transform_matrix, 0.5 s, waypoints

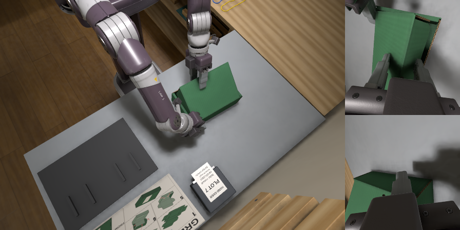R 643 -36 880, 23 59 -77, -4 -79 -61, 0. L 502 38 967, 39 -13 -91, -92 4 -40, 49. Base. Camera 738 -274 1607, -26 22 -94, 58 82 3
right matrix: 0.973 -0.042 0.228 0.643 -0.173 -0.788 0.591 -0.036 0.155 -0.614 -0.774 0.880; gripper: 0.000
left matrix: -0.092 -0.917 0.389 0.502 -0.990 0.043 -0.133 0.038 0.105 -0.397 -0.912 0.967; gripper: 0.049
base: 0.000 0.000 0.000

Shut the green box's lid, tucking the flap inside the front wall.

right matrix: 0.973 -0.043 0.227 0.643 -0.173 -0.787 0.592 -0.035 0.154 -0.615 -0.773 0.879
left matrix: -0.094 -0.912 0.400 0.497 -0.990 0.042 -0.136 0.038 0.107 -0.409 -0.906 0.934; gripper: 0.060
